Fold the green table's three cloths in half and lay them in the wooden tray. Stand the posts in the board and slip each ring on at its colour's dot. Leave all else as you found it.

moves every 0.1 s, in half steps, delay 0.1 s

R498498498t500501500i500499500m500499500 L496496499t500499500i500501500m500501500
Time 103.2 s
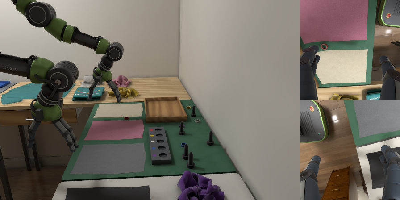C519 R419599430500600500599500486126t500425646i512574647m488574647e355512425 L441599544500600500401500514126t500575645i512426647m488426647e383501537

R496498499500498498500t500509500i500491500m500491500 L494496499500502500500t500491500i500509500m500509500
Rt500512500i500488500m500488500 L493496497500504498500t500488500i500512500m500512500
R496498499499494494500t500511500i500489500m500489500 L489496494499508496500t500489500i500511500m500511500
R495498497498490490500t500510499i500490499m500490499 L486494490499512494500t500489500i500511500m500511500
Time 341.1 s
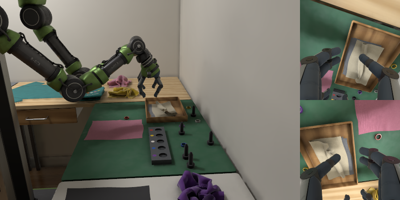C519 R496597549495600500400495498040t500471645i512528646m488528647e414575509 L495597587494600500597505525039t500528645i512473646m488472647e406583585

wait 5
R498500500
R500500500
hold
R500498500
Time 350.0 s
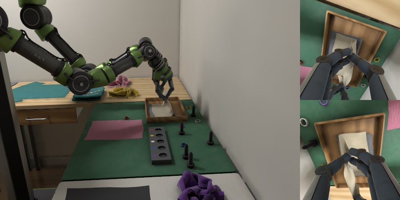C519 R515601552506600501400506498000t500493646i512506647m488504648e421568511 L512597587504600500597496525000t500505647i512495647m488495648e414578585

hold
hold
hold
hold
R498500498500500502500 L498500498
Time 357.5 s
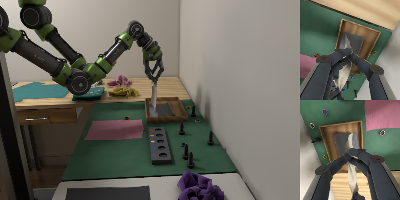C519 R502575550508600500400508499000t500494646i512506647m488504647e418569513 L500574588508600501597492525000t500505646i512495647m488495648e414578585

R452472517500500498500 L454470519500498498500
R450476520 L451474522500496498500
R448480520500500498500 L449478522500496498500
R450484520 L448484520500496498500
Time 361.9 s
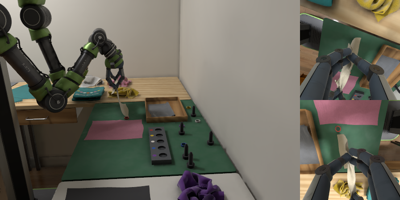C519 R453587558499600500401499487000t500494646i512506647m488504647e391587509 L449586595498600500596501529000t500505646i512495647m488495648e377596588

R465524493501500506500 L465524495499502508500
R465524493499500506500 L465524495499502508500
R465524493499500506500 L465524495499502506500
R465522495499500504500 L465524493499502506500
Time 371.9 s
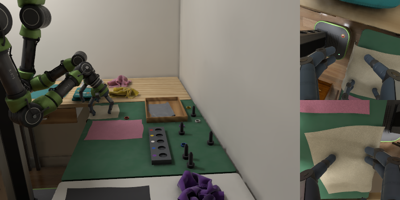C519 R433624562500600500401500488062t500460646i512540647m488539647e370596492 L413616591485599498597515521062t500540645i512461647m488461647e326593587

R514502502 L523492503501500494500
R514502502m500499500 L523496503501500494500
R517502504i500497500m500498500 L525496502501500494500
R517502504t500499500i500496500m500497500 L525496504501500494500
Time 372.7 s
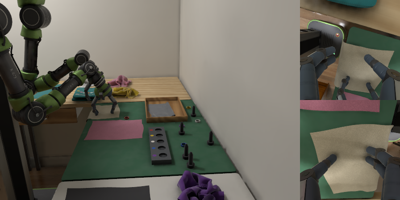C519 R438624563499600500401499488059t500465645i512541646m488540646e373596495 L421614592492600499597508522062t500540645i512461647m488461647e332595587

R516500502m500495500 L525500502501500494500
R516500502i500495500 L523502503501500494500
R516500502t500500501 L523502503501500494500
R517500504t500499501 L523502503501500494500
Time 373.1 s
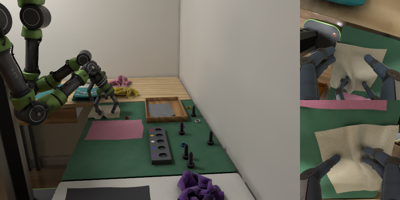C519 R440624563499600500401499487049t500471644i512537646m488537646e374595496 L425614593495600500598505522062t500540645i512461647m488461647e334595587

R516500502 L521502503499500494500
R514502502m500497500 L519502503499500494500
R510502500 L514502502
R506502501 L510502500
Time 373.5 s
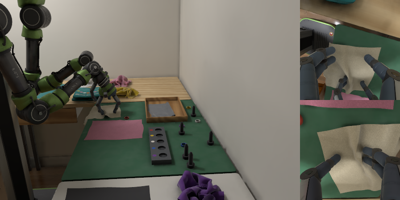C519 R443624564499600500401499488047t500471645i512535646m488536646e376595497 L429615593498600500598502522062t500540645i512461647m488461647e335596587

L506500499502500498500
hold
R502502500
hold
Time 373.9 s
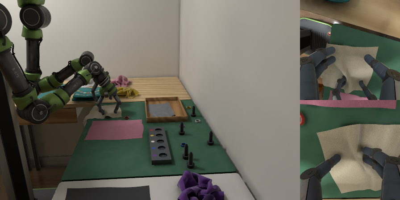C519 R443624564499600500401499487048t500471645i512535646m488537646e376595497 L430615593499600500598501522062t500540645i512461647m488461647e336596587

hold
hold
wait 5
R502498500 L502500500
R502494500500500498500 L504500499
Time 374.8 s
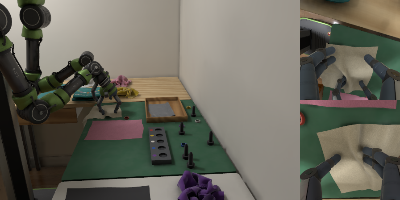C519 R443624564499600500401499487048t500471645i512535646m488537646e376595497 L430615593499600500598500522062t500540645i512461647m488461647e336596587

R502486500500498498500m500497500 L510500500500500498500
R502476498502496498500t500493500i500501500m500501500 L516498500
R502468498501496496500t500490500i500505500m500504500 L522498499499500496500
R506466497501496496500 L528498500501500496500
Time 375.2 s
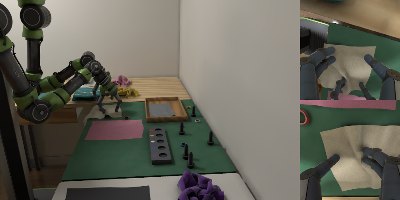C519 R444622564500600500401500486051t500467645i512535646m488535646e376595497 L433615594500600500598500521062t500540645i512461647m488461647e337596587

R514468496499496496500m500503500 L533502501501500496500
R523476494500496498500 L537506503501500496500
R535486493500498498500 L543508502
R545494491502498498500 L545510503501500496500
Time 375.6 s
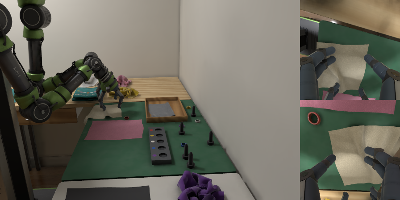C519 R447617564502600500401502484061t500460645i512539646m488538646e378594498 L438616594502600500598498521062t500540645i512461647m488461647e341597587

R549500491501500496500 L547512503
R551504490501500496500 L545512503501500496500
R545508491 L541514502
R539512492 L535514503
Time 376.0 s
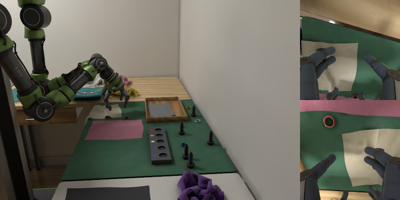C519 R455617562504600501401504484061t500460645i512539646m488538646e381593500 L446618595504600501598496521062t500540645i512461647m488461647e347598587

R529516494 L527516502500500498500
R521518495500500498500 L518516501
R514520496 L512516500
R508520497 L506516499
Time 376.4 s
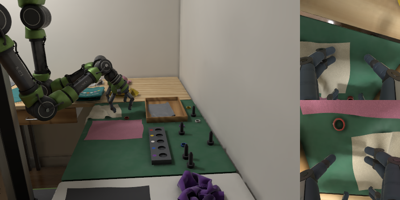C519 R460620562504600501401504484061t500460645i512539646m488538646e383593500 L451621595505600501598495521062t500540645i512461647m488461647e351598587

R504516497 L504514499
R500514498 L502510500
R500510500 L500508500
R500506500 L500506498
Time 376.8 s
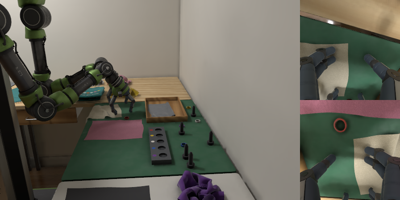C519 R461623561504600500401504484061t500460645i512539646m488538646e383593500 L452623595505600501598495521062t500540645i512461647m488461647e351598587

R504502499 L504504499
R506502499 L508502499
R510502500 L514502500
R512502500 L518502501i500502500
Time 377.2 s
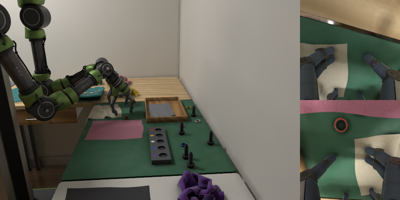C519 R462624562505600501401505484062t500460645i512539646m488540646e383593500 L452623595504600501598496521063t500540645i512459646m488459647e352598587

R514502502m500498501 L520502501m500503500
R514502500 L522502501
R516502500m500495501 L520502501i500503500m500506500
R516502502m500492500 L522502501m500507500
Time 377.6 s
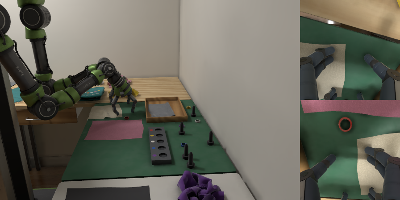C519 R464623562504600501401504484065t500460645i512539646m488545647e385592501 L455623596504600501598496521065t500540645i512460646m488457647e355598588

R516502502m500490500 L523502503m500507499
R516502502m500489500 L523502503m500507499
R514502500m500490500 L521502503i500504501m500506500
R514502500m500490499 L520500501i500507501m500500501
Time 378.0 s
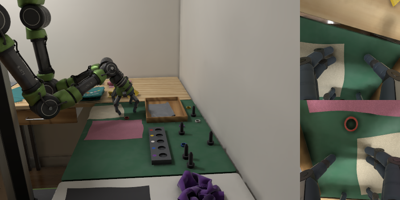C519 R466623562504600501401504484063t500460645i512539646m488542647e386591502 L459624596504600501598496521063t500540645i512457646m488463646e358598588

R514502500m500491499 L518502501i500508501m500498501
R512502500 L518502499i500510500m500497500
R510500500 L514502500i500512500m500498500
L510502500i500513499
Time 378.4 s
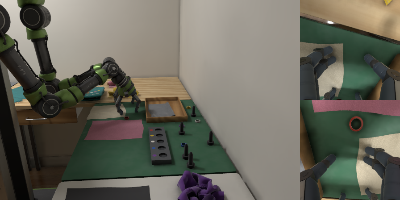C519 R469624563504600501401504484061t500460645i512540646m488536646e388591502 L462623596504600501598496522064t500540645i512456647m488462647e361598588

R504500499i500498501m500498500 L506502499i500512499
Rm500502500 Li500511499
Rm500505501
Ri500496500m500505500 Li500500501
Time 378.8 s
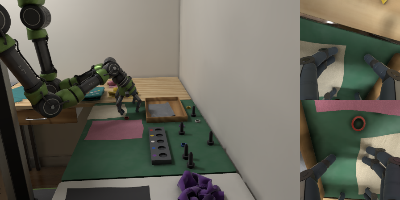C519 R469623563504600500401504484061t500460645i512542647m488534646e388590503 L463623597504600501598496521059t500540645i512468646m488460647e362598588

Ri500495500m500504500 Li500494500
Li500493500
Ri500494500 Li500493500m500502500
Li500494500
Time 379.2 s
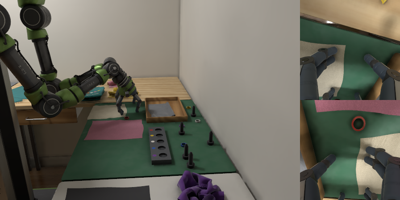C519 R469623563504600500401504484063t500460645i512541647m488538646e388590503 L463623597504600501598495521061t500540645i512464646m488460647e362598588

Ri500494500
hold
Ri500494500 Lm500503500
hold
Li500498501
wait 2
R498500498 L498500498
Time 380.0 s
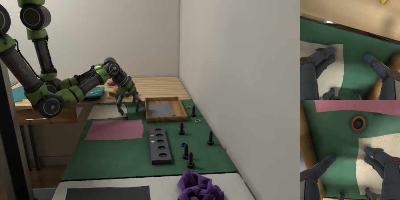C519 R469623563504600500401504484061t500460645i512538647m488539646e388590503 L463623597505600501598495521062t500540645i512460647m488462646e362598588

R498496498 L496496499m500499500
R496492499 L494492499
R494486499i500499499 L491486497i500499500
R490480498i500503500 L490482498
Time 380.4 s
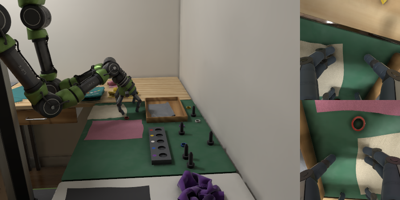C519 R469623563504600500401504484060t500460645i512535647m488539646e388590503 L463623597505600501598495521062t500540645i512459647m488462646e362598588

R485480496i500504500 L485480496i500502499
R477482493 L479482495
R464486491i500502500 L469486493i500501500
R452490487500502502500 L456488490500502502500
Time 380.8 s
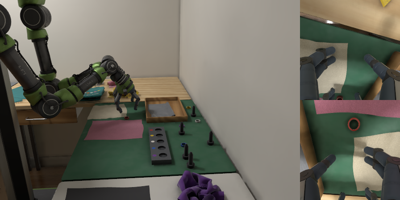C519 R467620562505600501401505484061t500460645i512538647m488539646e387591502 L460620596505600501598495521062t500540645i512461646m488461646e361598588

R441494485 L444494488
R434496482501502504500 L437496487499502504500
R432498480499502504500 L435498486
R430498480499502504500 L435498486499502504500
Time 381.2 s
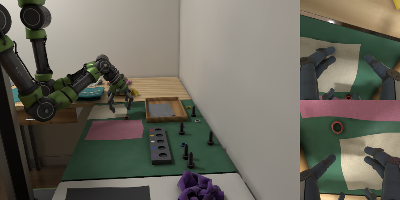C519 R456619560503600501401503485061t500460645i512539647m488539646e381594498 L450619594503600500598497520062t500540645i512461647m488461646e352598587

R430500480499502504500 L435498486
R430498480 L435498486501502504500
R432498480499502504500 L435498486501502504500
R434500482 L437500487501502504500
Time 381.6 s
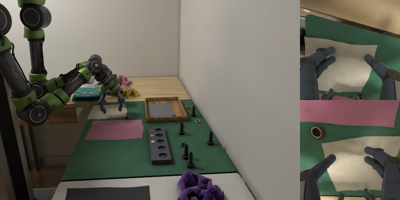C519 R446619557502600500401502486061t500460645i512539647m488539646e376595494 L441619592502600500598498520062t500540645i512461647m488461646e345597587

R441504485501502504500 L444502490
R450508487500502502500 L452506491
R460510490 L463510494498500502500
R471514494 L471514494
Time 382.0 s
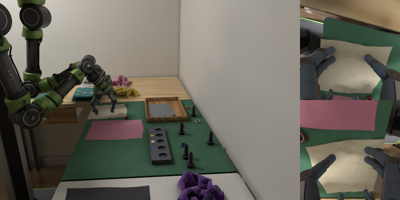C519 R437620555500600500401500487061t500460645i512539647m488539646e371597490 L432620591501600500598499519062t500540645i512461647m488461646e336596588

R479516495 L479516497
R486516498 L486518498
R490516500 L492516499
R494514499 L494514499
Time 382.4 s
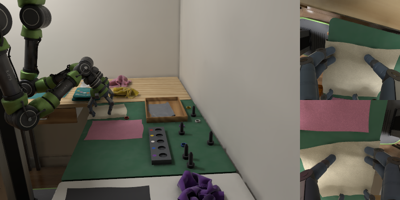C519 R434622554500600500401500487061t500460645i512539647m488539646e368597487 L429622590500600500598500519062t500540645i512461647m488461646e331595588

R496510499 L496510499
R498506498 L498506498
L498504498
hold
hold
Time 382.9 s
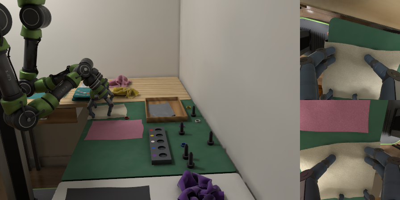C519 R433624554500600500401500487061t500460645i512538646m488539646e368597487 L429624590499600500598501519062t500540645i512461646m488461646e330594588

R502502500500500500500t500503500i500497500m500497500 L502502500t500497500i500503500m500503500
R506502499t500505500i500495500m500495500 L504502499t500495500i500505500m500505500
R508502501 L506502501
R510502500t500505500m500495500 L508502501t500495500m500505500
R510502500t500505500i500495500m500495500 L510502500t500495500m500505500
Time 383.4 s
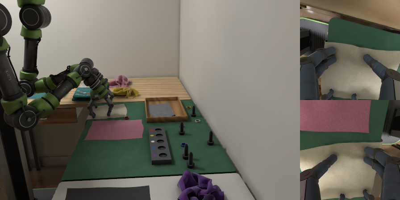C519 R434624554500600500401500487056t500464645i512538646m488536646e368597487 L429624590499600500598501519057t500537645i512462646m488464646e331595588

R510502500t500505500m500495500 L510502500t500495500i500505500m500505500
R508502501t500505500i500495500m500495500 L510502500t500495500i500500501m500505500
R508502501t500504500i500495500m500495500 L510502500t500495500m500505500
R508502501t500504500m500495500 L510502500t500495500m500505500
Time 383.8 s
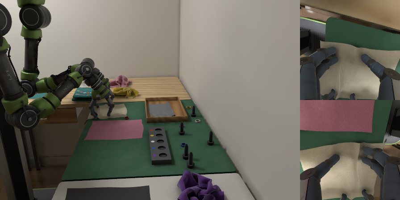C519 R435624554500600500401500487047t500470645i512536646m488532647e369597488 L431624591499600500598501519049t500531645i512461647m488468647e333595588

R510504500t500504500i500499500m500495500 L510504500t500495500i500501500m500505500
R510502500t500504500m500495500 L510504500t500495500i500500499m500505500
R510504500t500504500i500501500m500499500 L510504500t500495500
R512504500t500504500m500499500 L510504502t500495500i500499500m500501500
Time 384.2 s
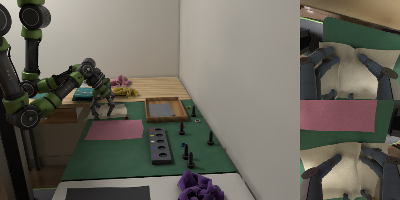C519 R436624554499600500401499487043t500474645i512535647m488532647e369597488 L432624591499600500598501519045t500526645i512459647m488469647e334596588

R512504500t500504500 L512504502t500495500
R512504500t500504500m500499500 L512504502t500495500m500502499
R510504500t500504500m500499499 L512504502t500495500m500501499
R510504500t500504500m500499499 L510504500t500495500m500501500
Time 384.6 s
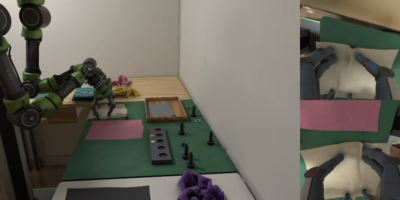C519 R438624555499600500401499487041t500479645i512535647m488537647e370597489 L433624591499600499598501519042t500520645i512458647m488465647e335596587

R510504500t500504500m500500499 L510502500t500496500i500500499
R510502500t500504501i500499500m500501500 L508502501t500496500i500501500m500499500
R510502500i500499500 L508502501t500496500i500499500
R510502500t500504500i500499500 L510502500t500496500i500499500m500501500
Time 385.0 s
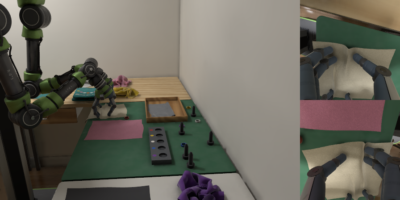C519 R440624555499600500401499487036t500485645i512539647m488538646e371597490 L435624591499600500598501519037t500513645i512456646m488463647e337596587

R508502501t500504500 L510502500t500496500m500501500
R506502499t500504500i500499500 Lt500496500m500501500
Ri500499500 Lt500496500m500501500
Rt500504500 Lt500496500m500501500
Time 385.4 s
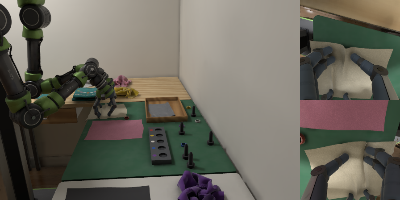C519 R441624555500600500401500487032t500490645i512541646m488538646e372597490 L437624592499600500598501519034t500509645i512455646m488460647e338597587

Lt500496500m500501500
Rt500504500i500499500 Lt500496500m500501500
Rt500504500 Lt500495500m500501500
Rt500505500 Lt500498499i500502500m500502500
R498504498t500502499i500497500m500498500 Lt500494497i500507500m500506500
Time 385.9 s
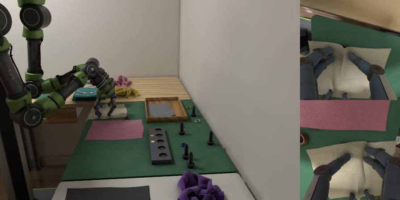C519 R442624555500600500401500487029t500493646i512541646m488538646e372597490 L437624592500600500598500519030t500504646i512455646m488460647e339597587

Rt500507496i500493499m500493499 Lt500490494i500511500m500511499
Rt500511494i500489499m500489499 Lt500489495i500512500m500511499
Rt500511494i500489499m500489498 Lt500492496i500510499m500510499
Ri500490499m500491499 Lt500495498i500510499m500507499
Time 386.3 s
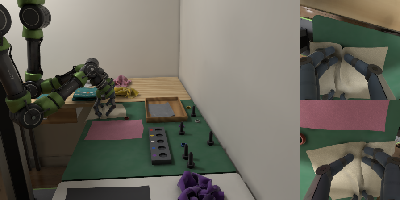C519 R441624555500600500401500487016t500502641i512536646m488532646e372597490 L436624592499600500598501519013t500494640i512461646m488468646e338597587

Rt500505498i500491499m500494499 Lt500496499i500510499m500506499
Rt500493506i500498501m500499502 Lm500505499
Ri500497502m500498502 Li500508499
Rt500493505i500497501m500498501 Li500507499m500503500
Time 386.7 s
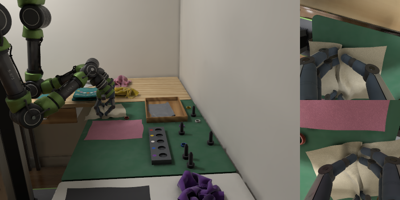C519 R441624555500600500401500487010t500501644i512531646m488526646e372597490 L437624592499600500598501519000t500490639i512469645m488475645e338597587

Ri500496501m500496501 Lm500503500
Ri500495500m500495500 Li500504500
Li500504500m500503500
Ri500494500m500494500
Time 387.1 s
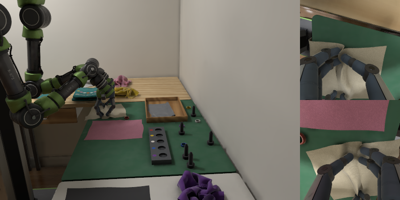C519 R441624555499600500401499487011t500499645i512529647m488525647e372597490 L437624592499600500598501519000t500490639i512472645m488477645e338596587

hold
Ri500494500m500499500 Li500503500
Ri500494500
Ri500494499
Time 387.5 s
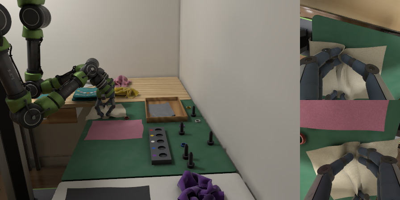C519 R441624555499600500401499487009t500499645i512525647m488525647e372597490 L437624592499600500598501519000t500490639i512473645m488478645e338596587

Ri500494499 Li500503499
Rt500502499i500496499m500496499 Lm500502499
Rt500507497i500493498m500492498
Rt500500501i500495500m500494500
Rm500501500
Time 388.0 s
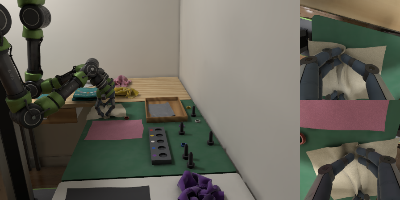C519 R441624555499600500401499487002t500502644i512521646m488522646e372597490 L437624592500600500598501519000t500490639i512474645m488478645e338597587

Rt500496502i500496501 Li500502500
Ri500495500m500502500
Rt500502499i500497499m500497500
Rt500507496i500494498m500493499
Rt500511494i500490497m500490498
